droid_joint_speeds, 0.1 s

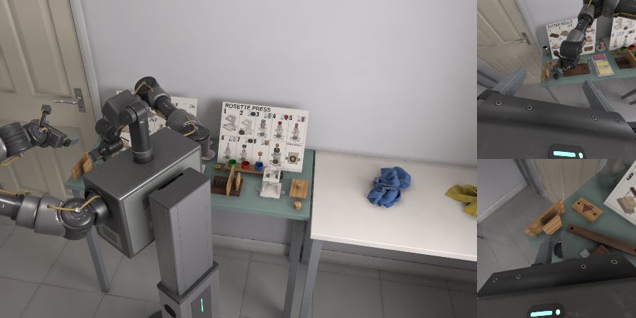R joints 97 21 -116 111 -67 -50 1, 617 -164 131, 74 -3 -67, -4 -100 0, 18. L joints 118 43 -59 143 -65 2 -53, 397 73 488, 47 -73 -50, -88 -31 -37, 110. Torso joints 789. Base. Camera -878 686 1368, 49 -62 -61, -78 -63 1

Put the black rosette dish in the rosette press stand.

[-0.19, -0.07, -0.09, 0.12, -0.11, -0.26, 0.26, 0.54, 0.00, -0.01, 0.00, -0.01, 0.00, -0.01, 0.00, 0.00, 0.000, 0.000, 0.000, 0.00]
